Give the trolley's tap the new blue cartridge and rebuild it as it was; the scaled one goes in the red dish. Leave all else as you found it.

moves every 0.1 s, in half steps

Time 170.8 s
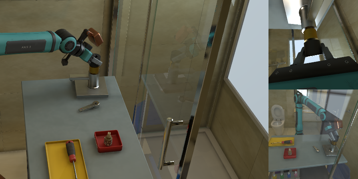C535 R485767685559565547438500578051

R497502498
R497506498
R497508498
R497510498
R497510498
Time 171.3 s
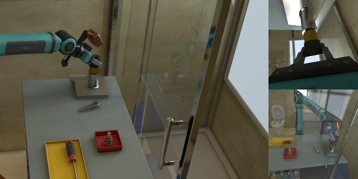C535 R485768685559565547438500578051

R498512499
R500512497
R500512497
R498512499
R498512499
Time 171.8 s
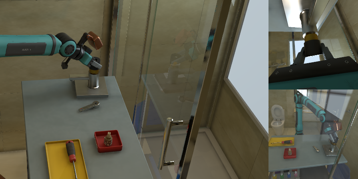C535 R485771685559565547438500578051

R498512499
R498512499
R497512498
R497512498
R497512498
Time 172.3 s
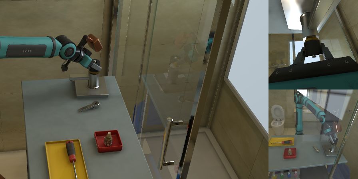C535 R485774685559565547438500578051

R498512499
R498512499
R498508499
hold
hold
